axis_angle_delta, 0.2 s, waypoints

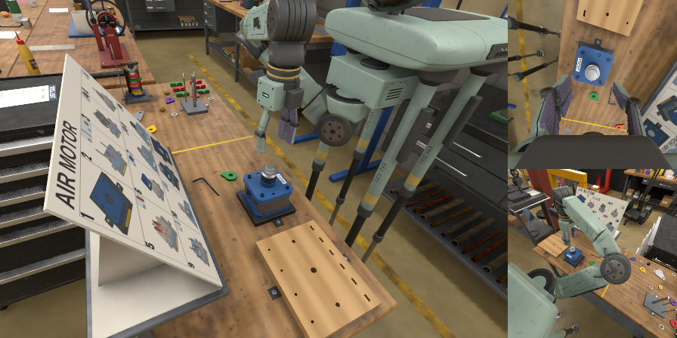R 521 88 195, 0 0 -100, 97 24 0, 70. Base. Camera 812 504 524, -39 -66 -64, -89 46 7

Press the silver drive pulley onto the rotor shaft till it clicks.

position: 0.0 0.1 0.4; rotation: -0.75 0.66 0.06 0.2
base: 0.0 0.0 0.0
